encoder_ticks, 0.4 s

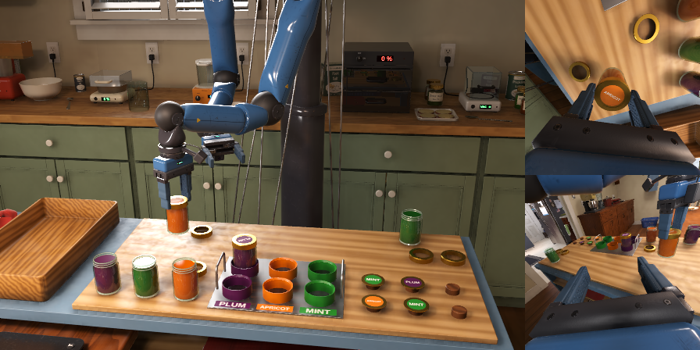R joints -40 -23 100 91 -29 83, 307 116 183, 34 92 -18, 94 -35 0, 86. L joints 0 19 85 0 -103 -81, 550 218 157, 1 0 -100, 99 16 1, 59. Torso joints 832. Base. Camera 1239 1386 731, -60 -71 -36, -76 65 -2
1595,1789,3190,3084,1713,2992,86,2049,2260,3010,2045,878,1127,59,832,0,0,2048

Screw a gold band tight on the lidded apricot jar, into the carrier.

1604,1845,3136,3078,1704,2996,86,2090,2211,3105,2047,830,1419,50,832,0,0,2048
